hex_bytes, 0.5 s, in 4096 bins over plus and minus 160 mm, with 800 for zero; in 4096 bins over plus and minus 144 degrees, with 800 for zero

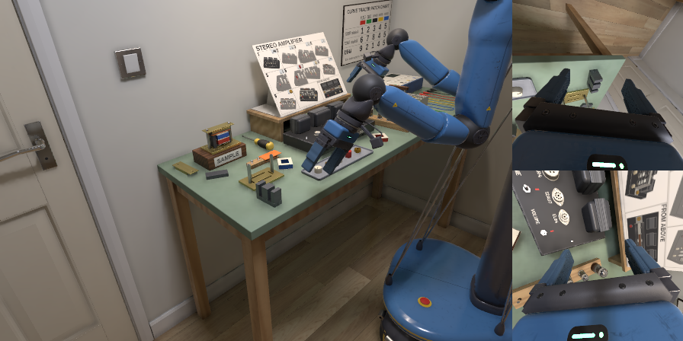R 395 368 1366, -51 83 24, -53 -52 67, 94. L 133 408 769, -53 84 -8, -63 -45 -63, 94. Base. Camera 538, -4 47 88, 100 7 0

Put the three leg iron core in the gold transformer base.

7E07B28798008008000008297BA886800800800000800800800
